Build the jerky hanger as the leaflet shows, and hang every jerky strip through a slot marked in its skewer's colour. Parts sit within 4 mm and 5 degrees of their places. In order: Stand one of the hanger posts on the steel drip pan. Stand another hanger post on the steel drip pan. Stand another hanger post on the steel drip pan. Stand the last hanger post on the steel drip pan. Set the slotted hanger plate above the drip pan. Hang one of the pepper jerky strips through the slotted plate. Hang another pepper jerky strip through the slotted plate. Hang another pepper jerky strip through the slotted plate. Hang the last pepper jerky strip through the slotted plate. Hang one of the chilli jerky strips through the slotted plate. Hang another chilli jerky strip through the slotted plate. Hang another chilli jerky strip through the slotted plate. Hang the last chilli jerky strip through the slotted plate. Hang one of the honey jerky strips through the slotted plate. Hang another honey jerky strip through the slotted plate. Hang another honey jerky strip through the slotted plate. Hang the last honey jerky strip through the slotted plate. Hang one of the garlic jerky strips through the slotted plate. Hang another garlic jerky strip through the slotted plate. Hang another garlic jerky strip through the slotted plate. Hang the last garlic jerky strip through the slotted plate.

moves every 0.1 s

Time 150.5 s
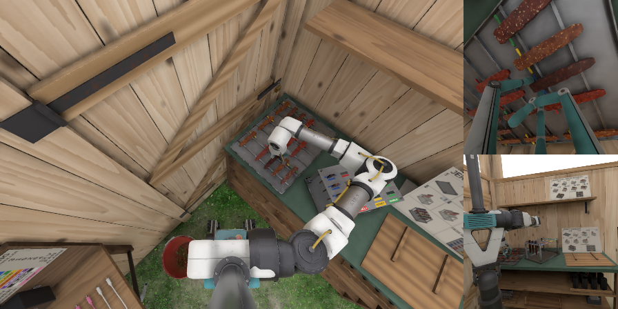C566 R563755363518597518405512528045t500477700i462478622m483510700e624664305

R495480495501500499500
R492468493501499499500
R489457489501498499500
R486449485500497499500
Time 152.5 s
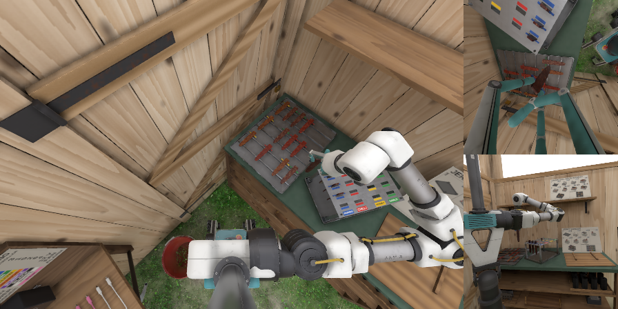C566 R585678319504593538406516470044t500478700i462478622m483510700e646650250

R546481453503484499500e494538411
R547488453503483499500e486540408
R547494453503483498500e477535403
R547498453503483498500e466522399
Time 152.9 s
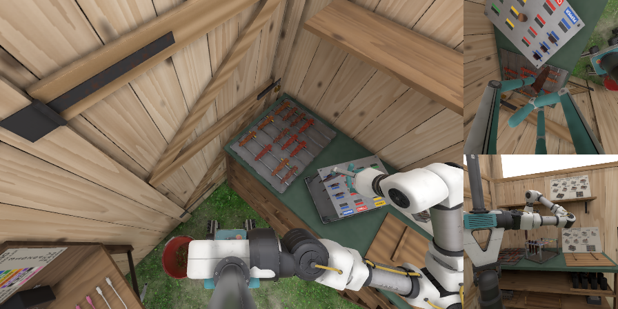C566 R601675304497591541413518453044t500478700i462478622m483510700e643662220

R547500453503484498500e458513401
R544503456503485498500e454507411
R540509461503487498500e456509429
R532513468502489498500e465514452
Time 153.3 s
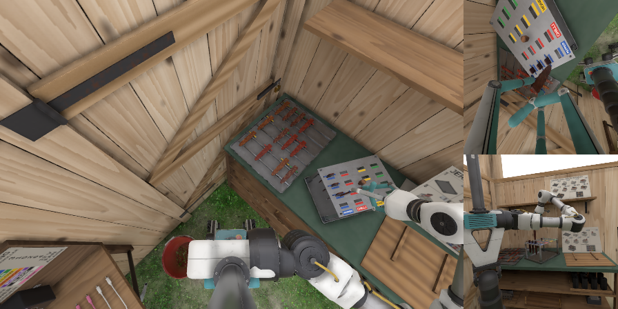C565 R616676290491589544423521440044t500478700i462478622m483510700e629666191

R523516478501492498500e475517470
R513516487e484518483
R506513494500498499500e490512491
R502508499
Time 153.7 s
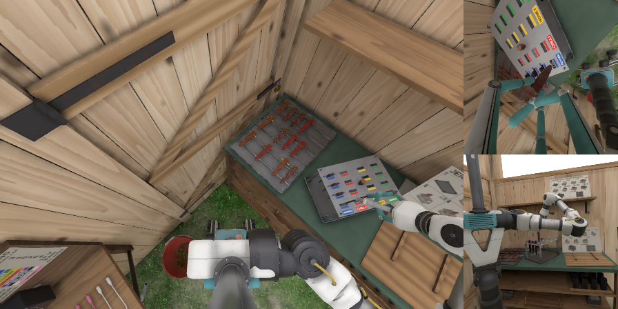C565 R621682286489589544426523436044t500478700i462478622m483510700e622671183

hold
R499501501
hold
hold
hold
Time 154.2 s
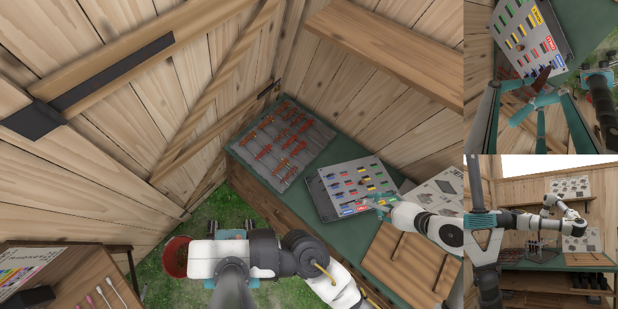C565 R621683285490589544427523436044t500478700i462478622m483510700e622671183

hold
hold
R498499503
hold
hold
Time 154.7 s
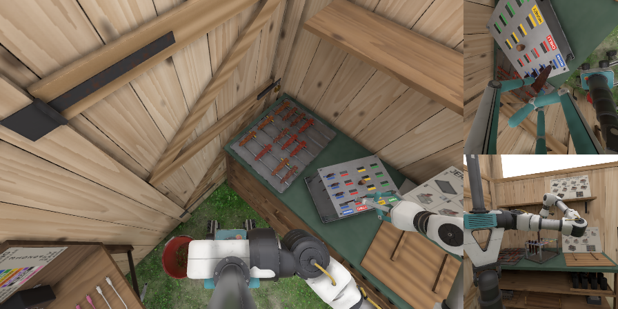C565 R621683286490589544427523436044t500478700i462478622m483510700e622671183

hold
hold
R498500500
R498501499500501500500
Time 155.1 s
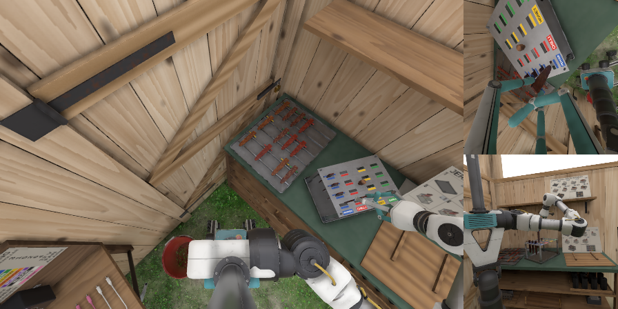C565 R621683286490589544427523436044t500478700i462478622m483510700e622671183

R498502497
R497502496500502501500
R497503496500502500500
R497504497500502500500
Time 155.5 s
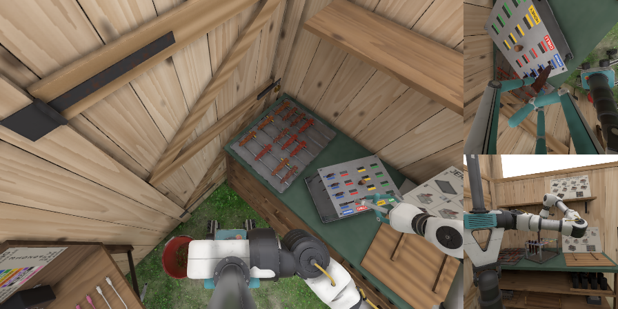C565 R620684285490589544425523438044t500478700i462478622m483510700e620672181

R497505500
R498507502
R498508503
R499508502
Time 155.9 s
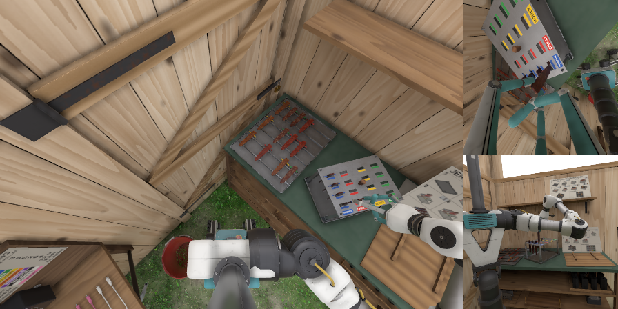C565 R620687285491589544425523438044t500478700i462478622m483510700e619673180

hold
hold
hold
hold
R498509502
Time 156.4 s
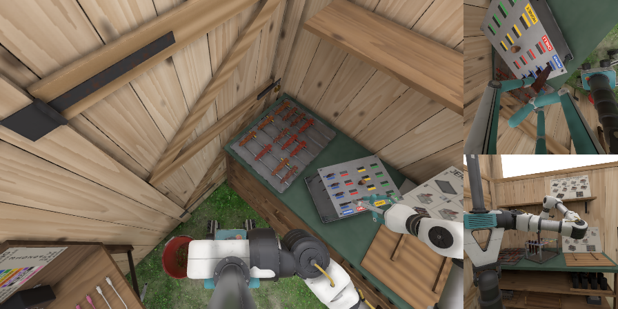C565 R620688285491589544425523438044t500478700i462478622m483510700e619674180

R498520503498501500500e496508498
R498534505496501500500e495508497
R498541506494501500500e498506501
R499544506493500500500e498505498
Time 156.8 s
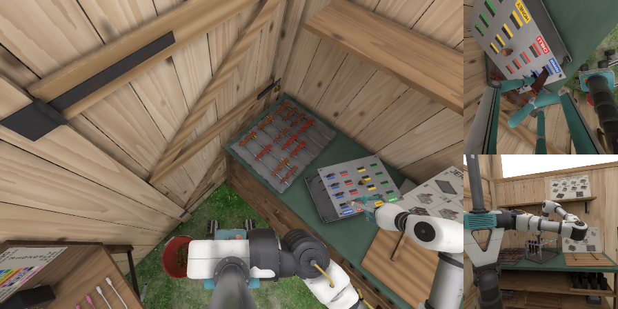C565 R620699286491591540424520438044t500478700i462478622m483510700e617676179

R499542504e495506497
R500536502497500499500e493507496
R499528500e491508494
R499517499e494505498
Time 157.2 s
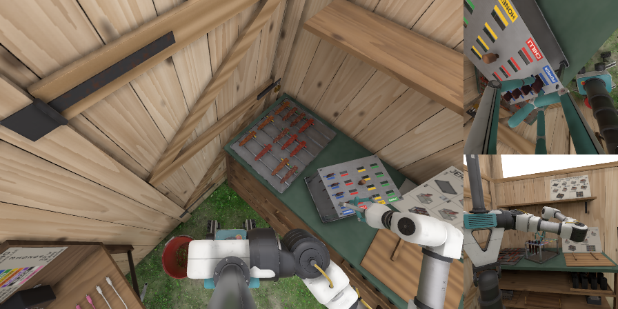C565 R620712286491593537424518437044t500478700i462478622m483510700e616678178

hold
hold
R499499501500500500500
hold
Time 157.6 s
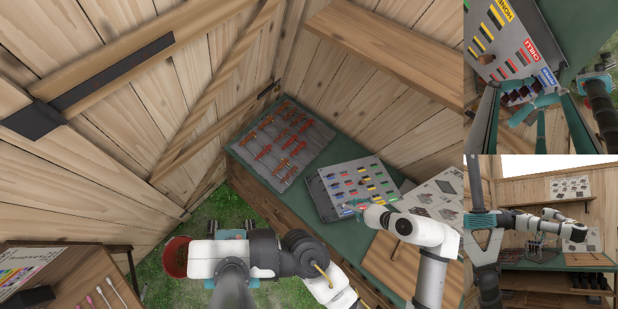C565 R620713286491593537424518437044t500478700i462478622m483510700e615678177

hold
Rt500498500m499501500
hold
Rm499501499
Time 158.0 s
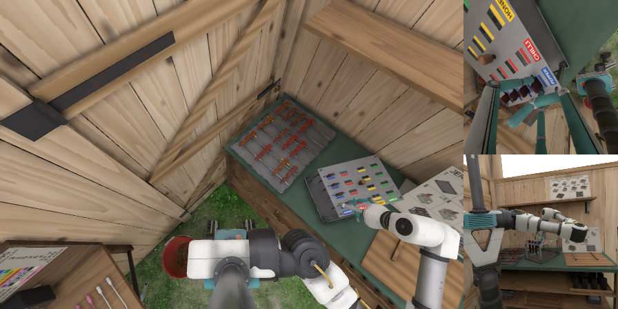C565 R620713286491593537424518437047t500476700i462478622m482511700e615678177

Rt500498500m498500500
Rt500498500m498501500
Rm497501500
hold
Rm498501500
Rm498501500
Rm498501500
hold
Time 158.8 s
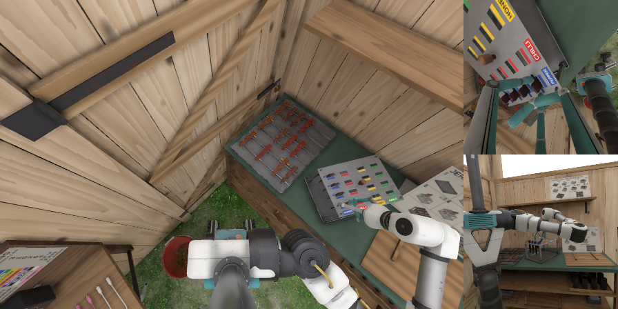C565 R620713286491593537424518437052t500474700i462478622m477514700e615678177

hold
R499500501500499499500
R499500501500497499500
R498501501500496499500
R498501501500496499500t500500499
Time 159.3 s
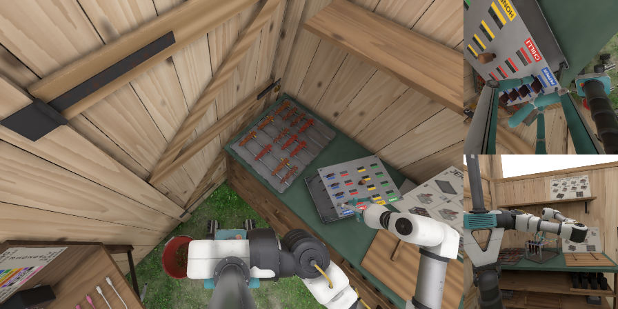C565 R620713286491593537426518435052t500474700i462478622m477514700e615678178

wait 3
Rt500501500m501499500
hold
hold
Rt500501500m502499500
hold
hold
Rt500501501m501499501
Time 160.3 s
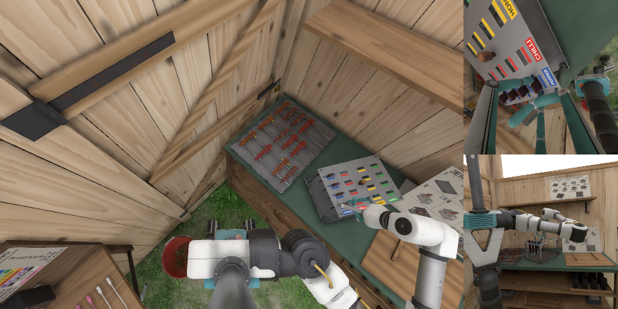C565 R620714286491593536427519434049t500475700i462478622m479512700e615678178

hold
Rm502499500
Rt500502500
Rt500503500
Rt500504499
Rt500504499
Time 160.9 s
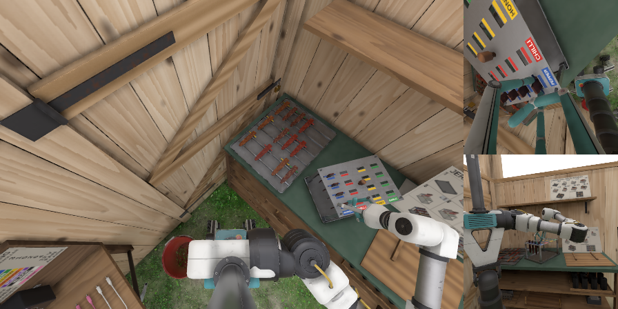C565 R620714286491593536427519434047t500478700i462478622m480511700e615678178

Rt500504499
hold
hold
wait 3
R501499502500498500500
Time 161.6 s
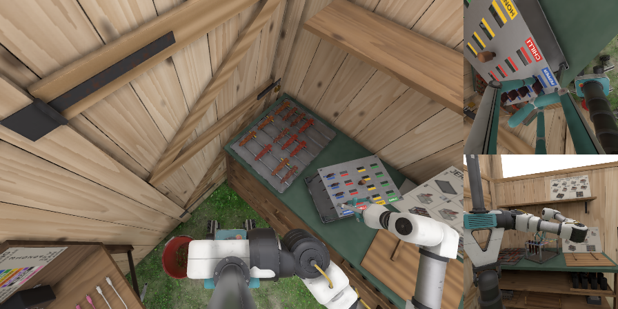C565 R620714286491593536427519434046t500479700i462478622m480512700e615678178

R503499502500497500500
hold
hold
R500499501t500502500
hold
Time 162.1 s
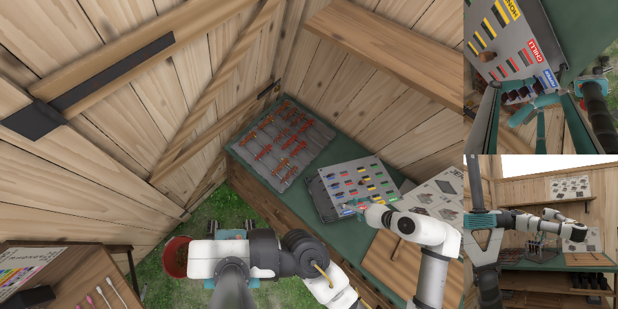C565 R621713286489593536429519432046t500480699i462478622m480512700e616678178

hold
Rt500502500
hold
Rt500502500
Rt500499499m498501500
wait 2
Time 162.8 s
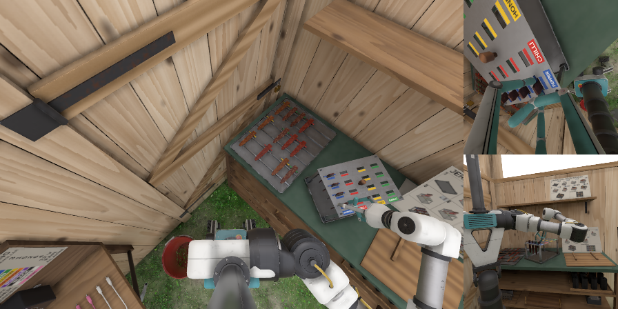C565 R621713287489593536429519432047t500480699i462478622m478513700e616678178

Rt500497500
hold
Rt500497501
Rt500497500
Rm499500499
Rt500498500
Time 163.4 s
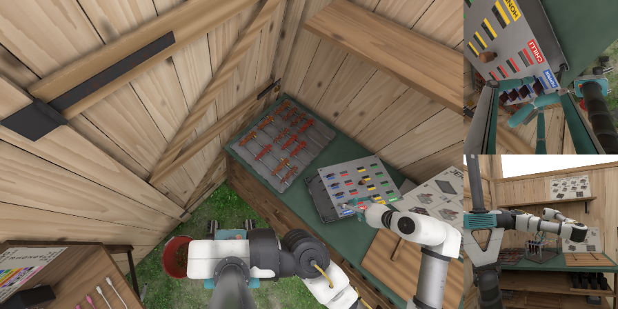C565 R621713287490593536429519432051t500475699i462478622m478514700e616678178

hold
Rt500499500
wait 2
R499496501
R499492502
R498485505500502500500
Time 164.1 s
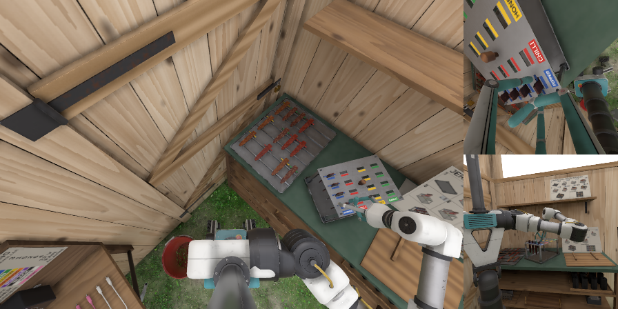C565 R621712287490593536429519432052t500474699i462478622m477514699e616678178

R498478510500504500500e513494510
R497473520501507499500e521490520
R497472531501509499500e529487530
R497476545502511499500e535482539
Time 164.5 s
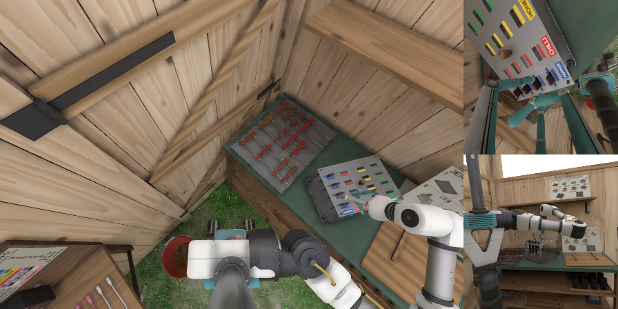C565 R621704294493592538424520438052t500474699i462478622m477514699e622674184

R497482555502513500500e538480548
R497489563503514499500e537478552
R496494567503515499500e535477558
R496497569503515499500e532478562
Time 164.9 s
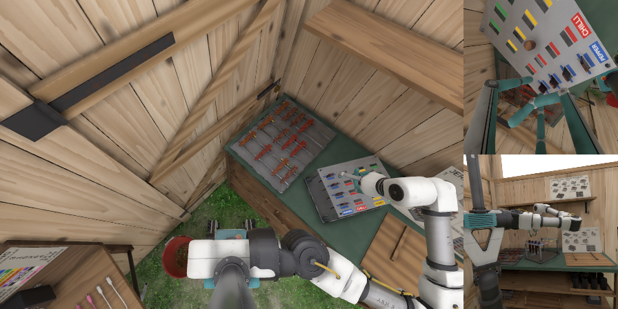C566 R621701312499592540416521450052t500474699i462478622m477514699e635667201

R495499569503515499500e528480565
R495502569503515499500e523480566
R495504569503514499500e518482566
R495509568503514499500
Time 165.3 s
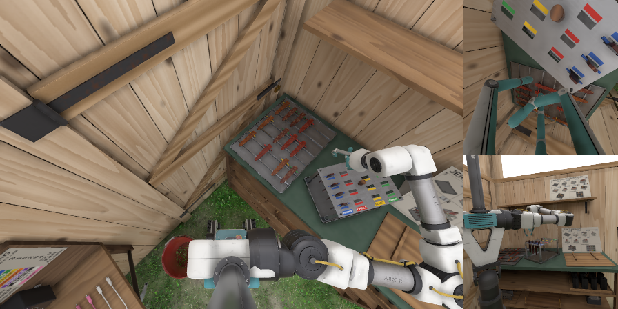C566 R620702338508591542408523467052t500474699i462478622m477514699e644660224

R495513567504514499500
R495518565503514499500
R495521563503514499500
R494525562503514499500
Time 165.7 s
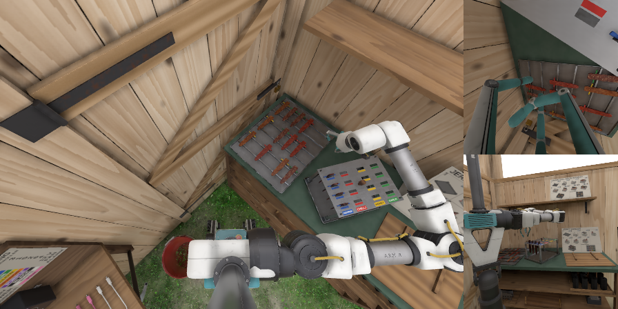C566 R619709360515590542404524483052t500474699i462478622m477514699e646654247

R494528561503514499500
R494529561504513499500
R495529560503513499500
R495529560503513499500
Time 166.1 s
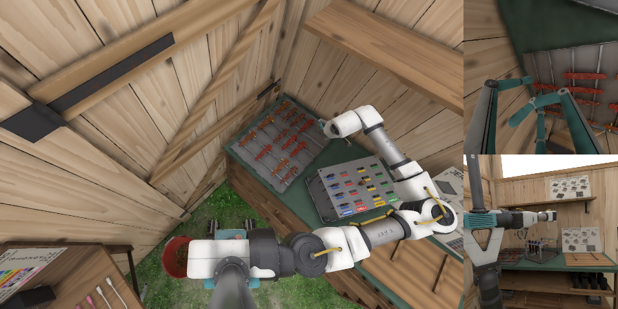C566 R619719380523588541403525499052t500474699i462478622m477514699e643653268

R494530560503513499500e479501561
R494531560503513499500e475503560
R495531559503513499500e471506559
R496532556503512499500e469509555
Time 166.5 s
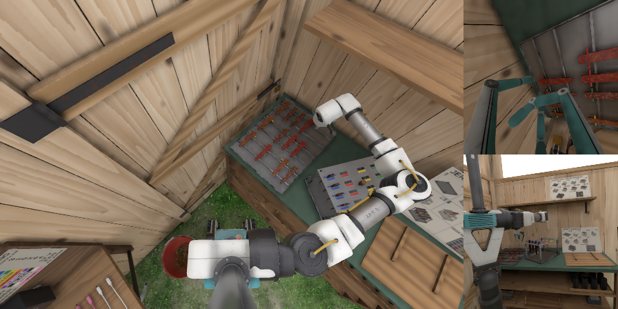C566 R618730400530587539405526515052t500474699i462478622m477514699e634653289

R498535551503512499500
R500537542503511499500
R502539534503510499500
R503535523502508499500
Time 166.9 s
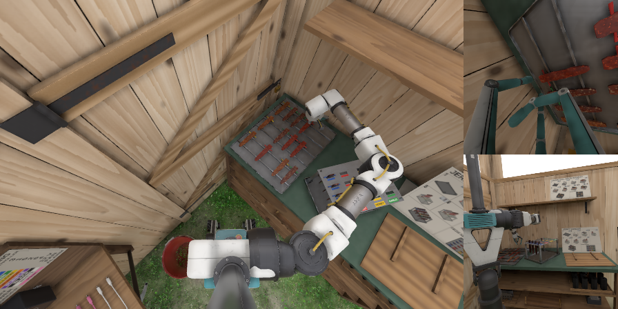C566 R618741413535586537407526526052t500474699i462478622m477514699e624658305

R503529515502506499500
R502520508
R501512503
R500505501501501500500
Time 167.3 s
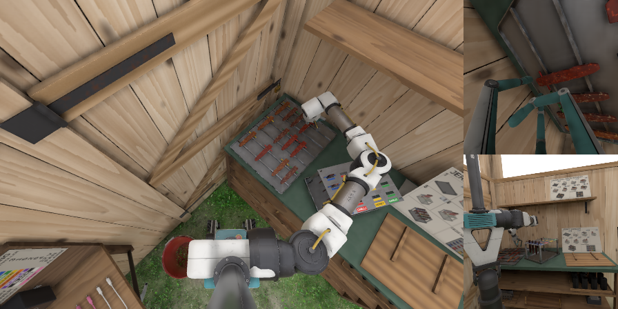C566 R620750418537585536409526531052t500474699i462478622m477514699e619662309

hold
hold
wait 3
R499498498
R499498496
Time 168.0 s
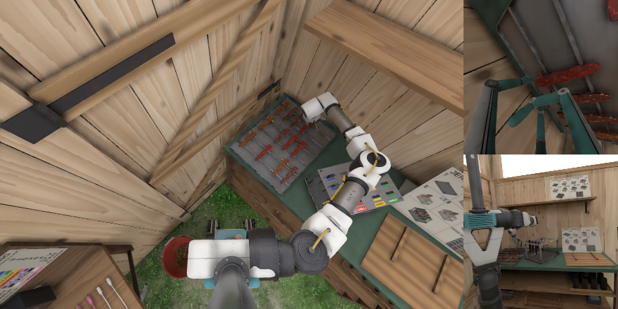C566 R620751418537585536409526532052t500474699i462478622m477514699e619662310

hold
hold
hold
hold
R499505501
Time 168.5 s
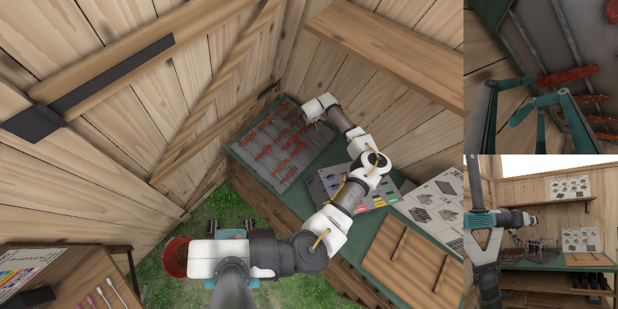C566 R620751417537585536409526532052t500474699i462478622m477514699e620662309

R498511502501499499500
R498516502
R498515501
R499509499
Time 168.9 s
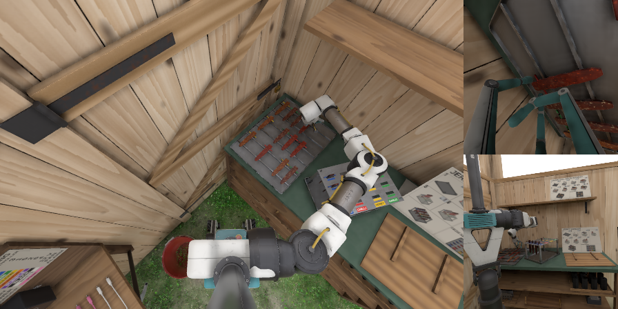C566 R619756418538585537409527531052t500474699i462478622m477514699e618665310

R499505499
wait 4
Rt500501501m501499501
hold
Rt500502500
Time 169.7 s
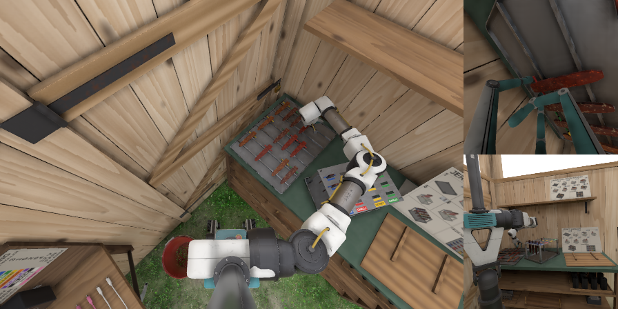C566 R620757419538585537409527531050t500475700i462478622m478513700e618665310

Rt500503500m502498500
Rm503498500
Rt500503500
Rt500503500m503499500
Rt500503499m503498499
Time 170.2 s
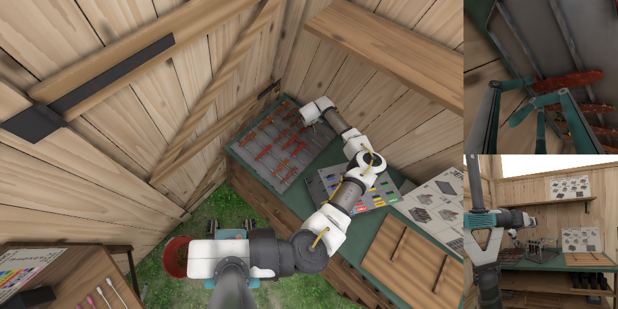C566 R620757419538585537409527531046t500478700i462478622m481511700e618665310

Rt500504499m504498499
hold
Rm503497499
Rm502496499
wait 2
R498495498
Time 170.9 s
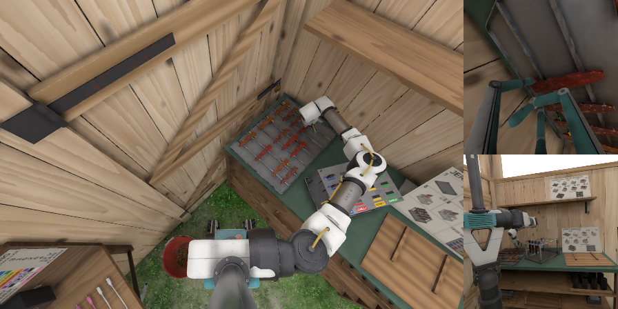C566 R620757419538585537409527531045t500480700i462478622m481511700e618665310

R497491497
R495482496
R493472494
R490460490500499500500e509482493
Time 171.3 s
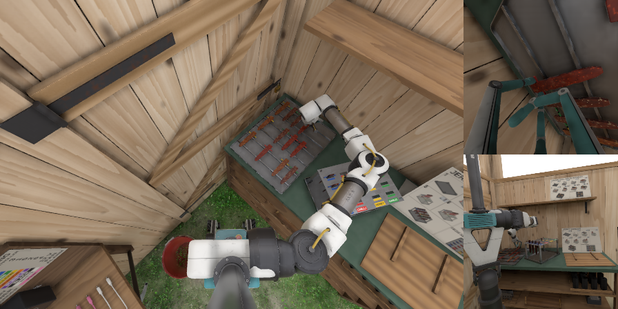C566 R618753418538585537409527531045t500480700i462478622m481511700e619663309

R486450486500498500500
R482443480500496499500
R480440476500495499500
R480441470501493498500
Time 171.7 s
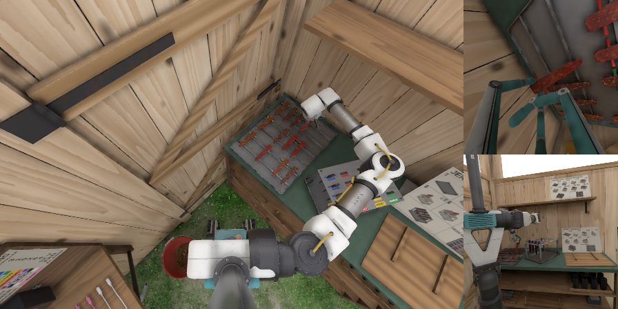C566 R613735412537584539408527528045t500480700i462478622m481511700e624655304

R482444464501491497500
R485448456501488496500
R488451450501486496500
R492455445502485496500
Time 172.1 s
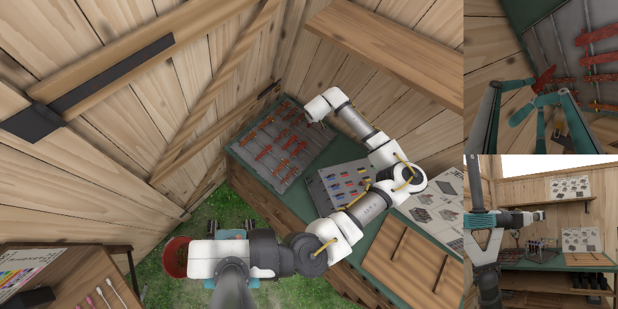C566 R608717400534582546406530517044t500480700i462478622m481511700e633650292

R496459442502484496500
R499462440502484496500
R500463439501484496500
R501463438501483495500
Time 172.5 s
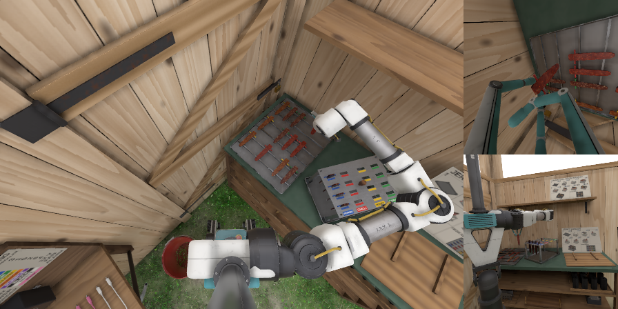C566 R607704381529579554406534500044t500480700i462478622m481511700e642650272

R500464438502483495500
R500464438502483495500
R501464438502483496500e506517424
R502464438502483496500
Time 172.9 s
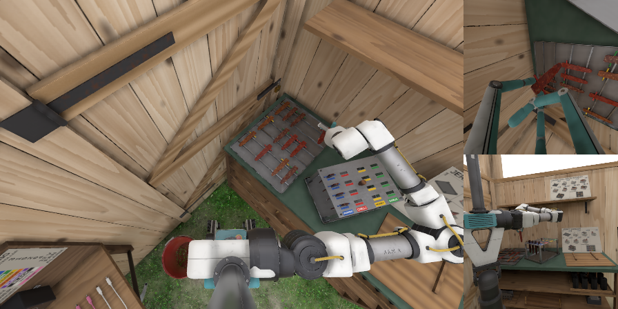C566 R607691361522576561410540483044t500480700i462478622m481511700e646653249

R504466438502482496500
R508468438502482495500e490534423
R513471439502481495500e483539426
R520478442502481495500e477545426
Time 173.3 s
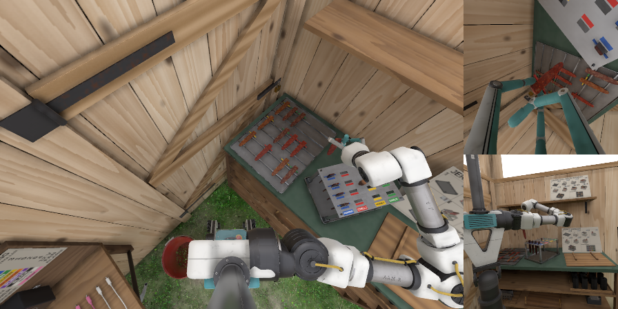C566 R610680341512573567418545466045t500480700i462478622m481511700e644662224

R526487445502481495500e470543428
R530497451502483496500e467542435
R530506459502485496500e467538445
R524513471502489497500e471531459
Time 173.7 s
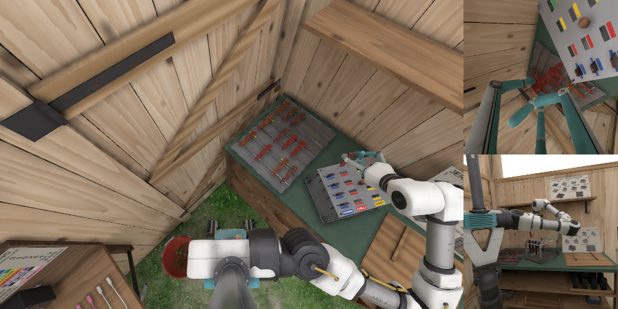C565 R619678325502571570428550451045t500480700i462478622m481511700e634676203

R517517482501492498500e478523473
R509514491
R503510496500498499500
R500506499
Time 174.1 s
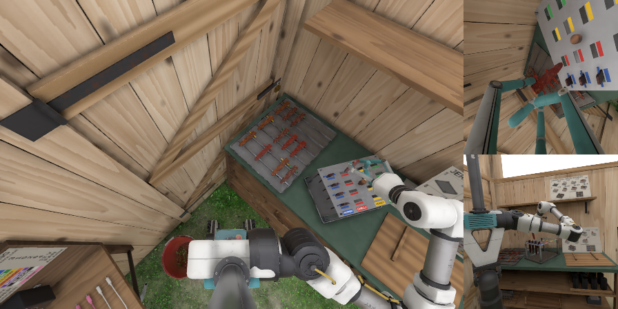C566 R623683320498570571433552447045t500480700i462478622m481511700e628682196

hold
hold
hold
hold
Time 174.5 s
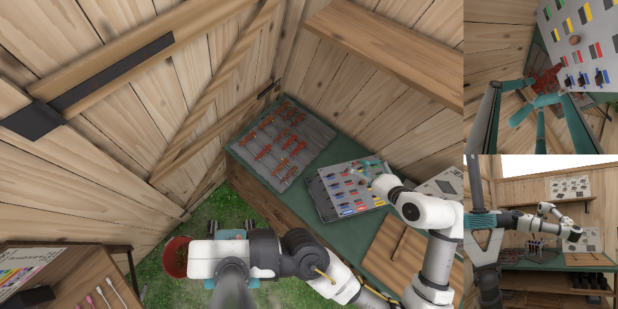C566 R623684320498570571433552447045t500480700i462478622m481511700e628682195

hold
hold
R498499502
hold
